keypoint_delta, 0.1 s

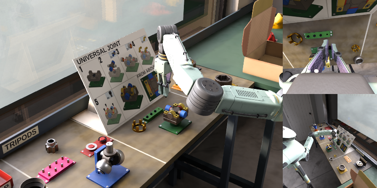R 98 768 1404, -1 100 1, 68 0 73, 8. Base. Camera 876, 0 49 87, 100 0 0

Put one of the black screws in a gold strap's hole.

R527480466501500503499500493
